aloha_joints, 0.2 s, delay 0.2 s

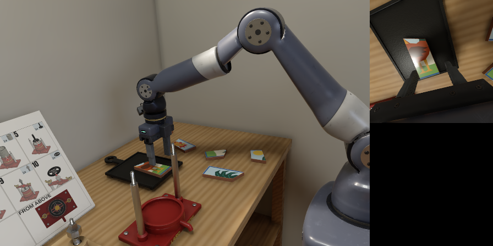R joints -12 49 61 0 70 12, 610 119 64, 1 0 -100, 0 -100 0, 64. Torso joints 471. Base. Camera 56 717 476, 56 -75 -35, -82 -57 -8
[-0.213, 0.848, 1.066, -0.002, 1.220, 0.212, 0.58, 0.471, 0.000, 0.000, 0.000]

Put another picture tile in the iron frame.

[-0.095, 0.589, 1.453, -0.025, 1.087, 0.457, 0.58, 0.471, 0.000, 0.000, 0.000]
